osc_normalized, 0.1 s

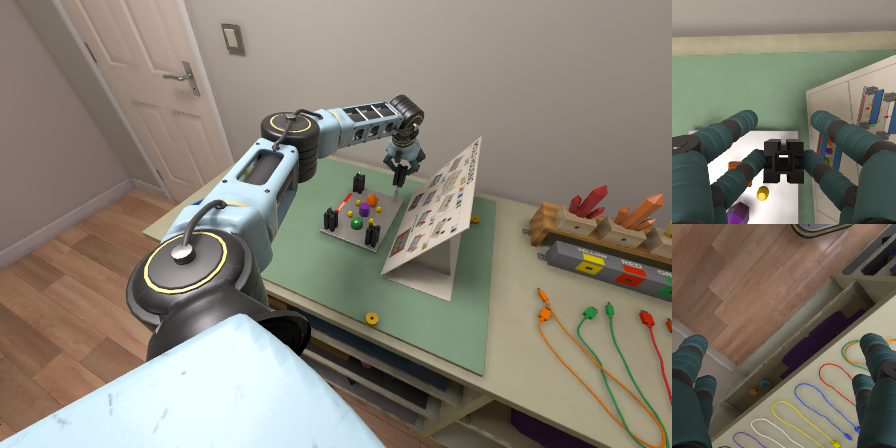R 431 -339 274, 0 0 -100, 24 97 0, 112, tips 19 -66 131, 19 66 131, -19 66 131, -19 -66 131. L 658 528 165, 44 24 -87, 47 -88 -1, 39, tips 19 28 131, 19 -28 131, -19 -21 132, -19 21 132. Base. Head 56 45. Camera 99 68 607, 40 58 -71, 83 -56 0

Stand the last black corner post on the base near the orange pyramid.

[0.000, 0.000, 0.000, 0.000, 0.000, 0.000, -1.00, 0.000, 0.000, 0.000, 0.000, 0.000, 0.000, 0.000, 0.000, 0.000, 0.000, 0.000, 0.000, 0.005, -0.003, -0.022, 0.000, 0.000, 0.000, 0.30, 0.000, 0.000, 0.000, 0.000, 0.000, 0.000, 0.000, 0.000, 0.000, 0.000, 0.000, 0.000, 0.000, 0.000, 0.000, 0.000, 0.000]
